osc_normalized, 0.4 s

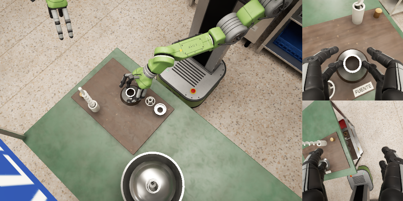R 630 -351 254, 34 15 -93, -33 -91 -26, 126, tips 18 -74 147, 18 74 147, -18 74 147, -18 -74 147. L 617 -16 60, 62 -24 -74, -37 -93 0, 63, tips 19 39 147, 18 -39 147, -18 -31 147, -18 30 147. Base. Camera 816 293 1033, -23 -20 -95, -67 74 1

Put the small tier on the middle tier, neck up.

[0.000, 0.000, 0.000, 0.000, 0.000, 0.000, -1.00, 0.000, 0.000, 0.000, 0.000, 0.000, 0.000, 0.000, 0.000, 0.000, 0.000, 0.000, 0.000, -0.001, 0.004, 0.073, 0.000, 0.000, 0.000, 0.01, 0.000, 0.000, 0.000, 0.000, 0.000, 0.000, 0.000, 0.057, -0.015, 0.000, -0.057, -0.015, 0.000, 0.000, 0.000]
